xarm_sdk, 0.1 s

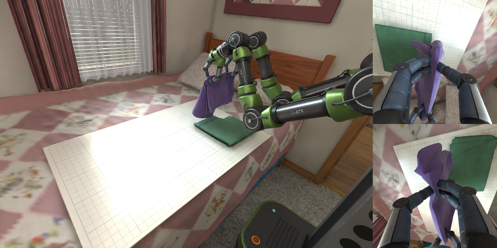R 681 -87 324, 21 0 -98, -97 10 -20, 0, tips 0 -7 141, 12 9 144, -12 9 144. L 686 89 325, 21 0 -98, 97 7 21, 0, tips 0 6 141, 12 -9 145, -12 -9 144. Base. Camera 144 853 614, 56 -64 -53, -71 -70 9
right.set_servo_cartesian([680.9, -86.6, 324.4, -168.2, 1.2, -95.7])
right.set_gripper_position(0)
right.move_thumb(0.0, -7.4, 141.3)
right.move_index(11.5, 8.6, 144.2)
right.move_middle(-11.5, 8.6, 144.5)
left.set_servo_cartesian([686.2, 88.8, 324.5, 167.7, 1.1, 94.0])
left.set_gripper_position(0)
left.move_thumb(0.0, 6.1, 140.5)
left.move_index(11.5, -9.2, 144.6)
left.move_middle(-11.5, -9.2, 144.1)
base.move(0.0, 0.0, 0.0)

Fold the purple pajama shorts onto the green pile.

right.set_servo_cartesian([687.6, -88.8, 317.7, -166.0, 1.5, -95.7])
right.move_thumb(0.0, 14.9, 127.3)
right.move_index(11.5, -11.3, 134.2)
right.move_middle(-11.5, -11.4, 134.0)
left.set_servo_cartesian([693.4, 86.8, 317.8, 165.5, 1.2, 93.7])
left.set_gripper_position(2)
left.move_thumb(0.0, -15.1, 127.5)
left.move_index(11.5, 11.1, 134.2)
left.move_middle(-11.5, 10.4, 134.1)
